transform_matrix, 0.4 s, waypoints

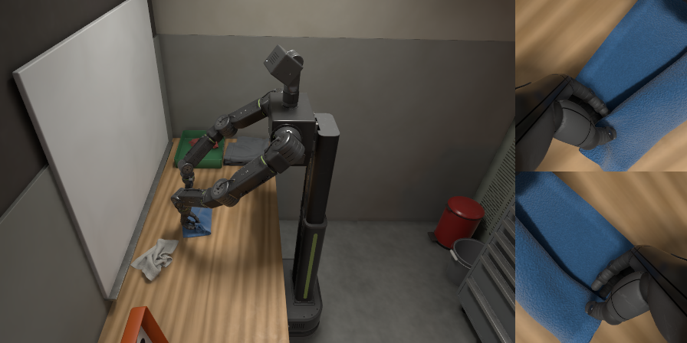R 486 -123 41, -70 0 -72, 71 17 -69, 14, tips 12 26 105, 18 53 105, 3 53 105, -11 53 102, -23 54 92. L 474 53 41, -69 -8 -72, -72 8 68, 11, tips 13 -29 105, 18 -53 105, 3 -51 106, -10 -47 102, -24 -48 91. Base. Camera 214 1279 1254, -2 -81 -59, -100 1 2
right matrix: -0.121 0.709 -0.695 0.486 0.986 0.165 -0.003 -0.123 0.113 -0.686 -0.719 0.041; gripper: 0.014; thumb: 0.012 0.026 0.105; index: 0.018 0.053 0.105; middle: 0.003 0.053 0.105; ring: -0.011 0.053 0.102; little: -0.023 0.054 0.092
left matrix: -0.006 -0.725 -0.689 0.474 -0.994 0.083 -0.078 0.053 0.114 0.684 -0.721 0.041; gripper: 0.011; thumb: 0.013 -0.029 0.105; index: 0.018 -0.053 0.105; middle: 0.003 -0.051 0.106; ring: -0.010 -0.047 0.102; little: -0.024 -0.048 0.091
base: 0.000 0.000 0.000

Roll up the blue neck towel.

right matrix: -0.121 0.709 -0.694 0.488 0.986 0.165 -0.004 -0.122 0.112 -0.685 -0.720 0.043; index: 0.018 0.053 0.106
left matrix: -0.006 -0.726 -0.688 0.477 -0.993 0.083 -0.079 0.053 0.114 0.683 -0.722 0.042; gripper: 0.008; thumb: 0.013 -0.031 0.104; index: 0.018 -0.052 0.105; middle: 0.003 -0.051 0.105; ring: -0.010 -0.046 0.102
